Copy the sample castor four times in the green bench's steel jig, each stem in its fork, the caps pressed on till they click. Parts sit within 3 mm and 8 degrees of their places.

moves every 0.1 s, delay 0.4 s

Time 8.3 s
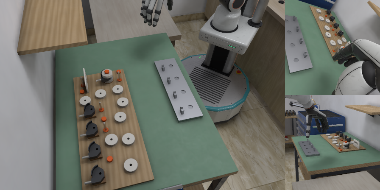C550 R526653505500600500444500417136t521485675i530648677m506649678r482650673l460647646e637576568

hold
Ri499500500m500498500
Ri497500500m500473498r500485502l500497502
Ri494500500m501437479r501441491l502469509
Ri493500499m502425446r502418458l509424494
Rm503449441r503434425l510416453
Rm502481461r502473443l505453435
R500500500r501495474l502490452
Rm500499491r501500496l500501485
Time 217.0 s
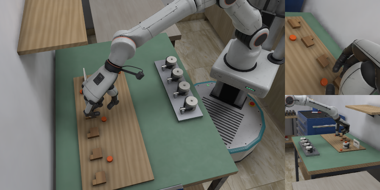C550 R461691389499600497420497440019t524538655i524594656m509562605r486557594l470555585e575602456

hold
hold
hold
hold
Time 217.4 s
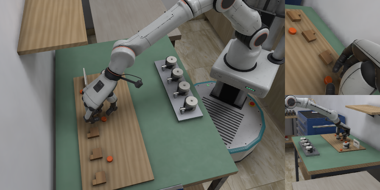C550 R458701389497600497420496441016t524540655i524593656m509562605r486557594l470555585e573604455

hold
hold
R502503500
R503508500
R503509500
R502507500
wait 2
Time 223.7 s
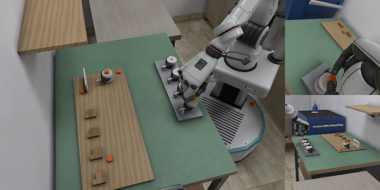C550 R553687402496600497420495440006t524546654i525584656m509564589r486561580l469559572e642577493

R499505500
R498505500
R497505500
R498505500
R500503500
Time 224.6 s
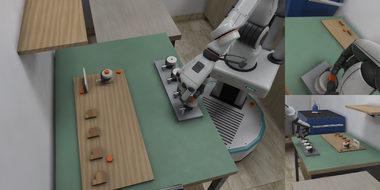C550 R551691402496600497420495440006t524546654i525584656m509564589r486561580l469559572e640577491

Rt500501500i500499500
Rt500499500i500501500
R499498500t500498500
R499491500t500498500i500502500
R502485502t500498500i499502500
R511488508t500496500i499504500
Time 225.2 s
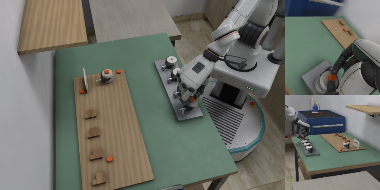C550 R551692402496600497420495440007t524546654i525585657m509564589r486561580l469559572e640577491

R518497513t500498500i499504500m500498506r500498506l500499502
R514503510m500497510r500498505l501497508
R506506504t500501500m500498511r500496506l501498505
R500511500m500500508r500499507l502497505
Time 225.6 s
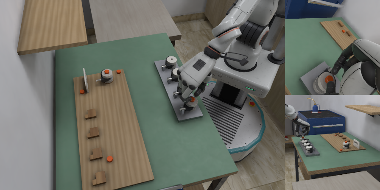C550 R552688403496600497420495441011t524543654i525587657m509564589r486561580l469559572e642577492

R499515500m500501505r500500506l501498504
R500516501i500502501r500501505
R502518502l500500502
Ri499505505l500501502
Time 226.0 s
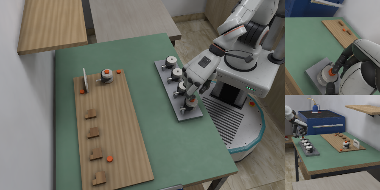C550 R557689406496600497420495440012t524542654i525590657m509561601r486557587l469557578e647579498

R503514503i498506507
R502506503i498507508m500500501
R502498503i498508509
R501494502i498508508
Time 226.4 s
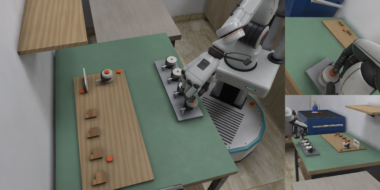C550 R556691405494600495420493441011t524542654i526587651m509562604r486557593l470555583e645578496

R498492500i498507506
R488494493
R480498487i500500499
R486506490i501496496r500500501
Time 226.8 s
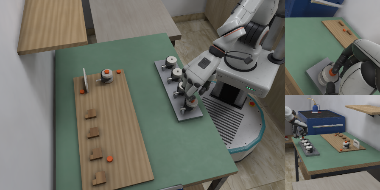C550 R557690406495600496420494441013t524542654i525591657m509562605r486558593l470555584e646579497

R495511496i501495496l501500501
R500510500
R500507501
hold
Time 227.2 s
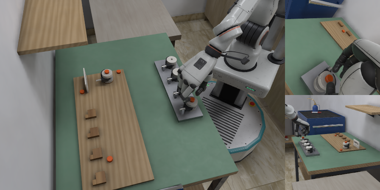C550 R552688403496600498420496440015t524542654i524595660m509562605r486558593l470555584e643578494

hold
Rt500499500
Rt500501500i500497499m500500499r500500498l500500499
Ri500497500m500500501r500499500l500500501
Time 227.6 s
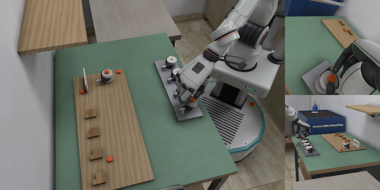C550 R551692402496600497420496440013t524542654i524592657m509562605r486558594l470555585e640577490

Rt500504500i501495500l500500501
R500500500500501500500t500504500i501495500r500500501
Ri501495500
Rt500498500i500495500
R500500501t500500499i500499499m500500499r500500499l500500499
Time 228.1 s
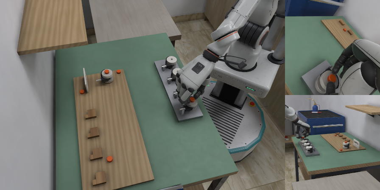C550 R551692402496600497420495440011t524543654i525589657m509562605r486557594l470555585e640577490

Rt500503499i500498498m500500496r500500496l501500496
Rm500499495r500500496
Rt501505499i501497499m500500495r500500496l501501496
R500498500m500500495r500500496l501501496
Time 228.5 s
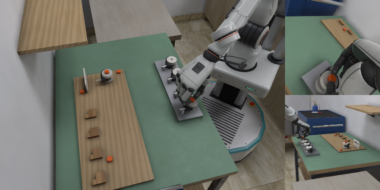C550 R551692402496600497419495441008t524544655i525584657m509562606r486557594l470555585e640577490

R500496500500499500500i500496499m500500496r500500496
Rm500500496r500501496l500501497
Rm500500496r499501496l500501497
hold
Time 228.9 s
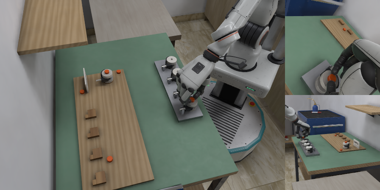C550 R551692402496600497419495441006t524546654i526584656m509561600r486557589l470556580e640577490

Rm500501497r499502498l500501498
Rt500503499i500497499m500501499r500501499
R500500500t500501500i500499500l501500500
R500501500t500499500i500501500m500499502r500499501l500499501
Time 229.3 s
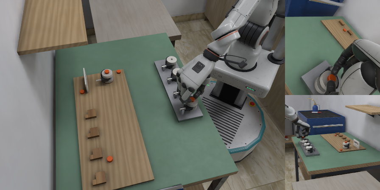C550 R551691402496600497420495440006t525546654i525584657m509562594r486558584l470558576e640577491

Rt500498500l500499501
R500498501i500502499
R500490501t500498500i500503500
R497483502500501500500t500495500i499507500m500500502r500500502l501500502
R485485510500503500500i499507500m500500506r500501505l500500504
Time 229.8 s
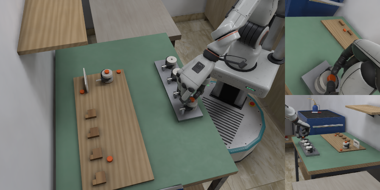C550 R551692402496600497420495440007t524545655i525585657m509562593r486558583l469558575e640577491

R471493520500505500500m500500508r500500505l500500504
R461498528500509500500m499500507r500501505l500500504
R456499531500512500500m499501505r500500503
R455499532500513500500t500501500r500500503l500500502
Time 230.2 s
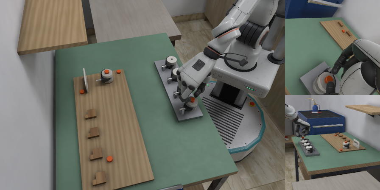C550 R551688403496600497419495441012t524542655i525589657m509561595r486557584l469557576e642577492

R453500533501515501500l501499502
R453500534501516501500r500499502
R454500533501516501500r500499502
R455499533502517502500l500499501
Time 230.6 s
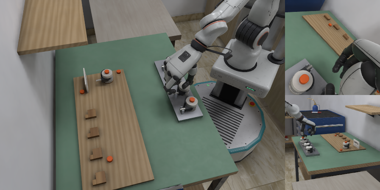C550 R536686413497600497413495451018t524539655i524594657m509561604r486558591l469557582e640577488

R454499533502517502500m500500501
R453499533501517502500
R454500533501517502500
R455499533502516502500l501500500
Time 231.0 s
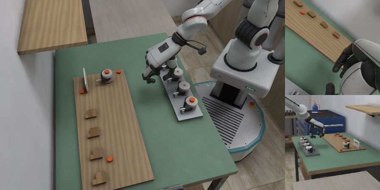C550 R516686428497600497404497472017t524540655i524594657m508562605r486557593l470556584e631576482

R455500532502515501500
R455506531502515502500
R459514528501513502500
R470522522501511502500
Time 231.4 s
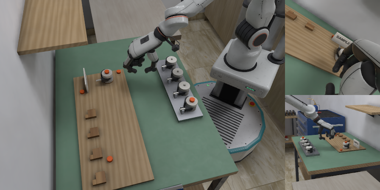C550 R499686440497600498400497494017t524540655i524594657m509562605r486557594l469555584e619577478

R480527515501508502500
R490525507501505502500
R496520503501503502500
R500510500
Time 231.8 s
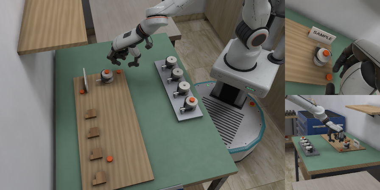C550 R478689456497600500402497518017t524540655i524594657m509562605r486557594l470555584e604581476

hold
hold
hold
hold
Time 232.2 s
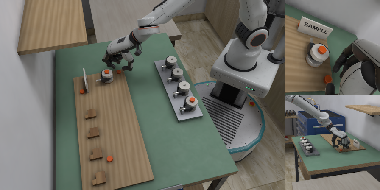C550 R472700460496600501404496527017t524540655i524594657m509562605r486557594l470555584e594585474

hold
hold
hold
hold
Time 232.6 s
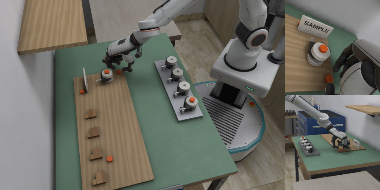C550 R472701460495600501404495527017t524540655i524594657m509562605r486557594l470555584e594585474

R500502500
R498504499
R498506499
R500507500
R501506500
R501504500
R501502500
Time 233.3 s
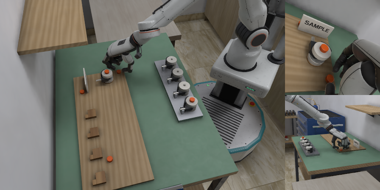C550 R471702460495600501404495527017t524540655i524594657m509562605r486557594l470555584e593585474

hold
hold
R500500501t500504500i501495500
R500499501
